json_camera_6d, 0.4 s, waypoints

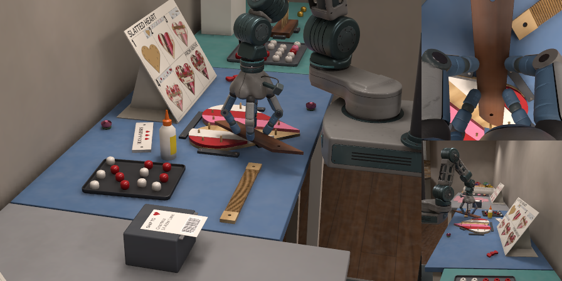R 105 -30 1784, 2 91 41, -99 -4 12, 56, tips 0 -38 156, 38 0 156, 0 38 156, -38 0 156. Base. Camera 783, -1 -91 -41
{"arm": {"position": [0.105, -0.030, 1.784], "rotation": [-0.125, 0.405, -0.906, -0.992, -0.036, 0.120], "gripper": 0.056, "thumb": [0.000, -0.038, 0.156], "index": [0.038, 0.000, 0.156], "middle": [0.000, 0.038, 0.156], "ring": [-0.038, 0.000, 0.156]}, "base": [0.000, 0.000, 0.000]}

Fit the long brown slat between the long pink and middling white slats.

{"arm": {"position": [0.080, -0.075, 1.884], "rotation": [0.404, 0.375, -0.834, -0.915, 0.181, -0.362], "gripper": 0.041, "thumb": [0.000, -0.013, 0.146], "index": [0.001, 0.000, 0.138], "middle": [0.000, -0.001, 0.137], "ring": [-0.001, 0.000, 0.138]}, "base": [0.000, 0.000, 0.000]}
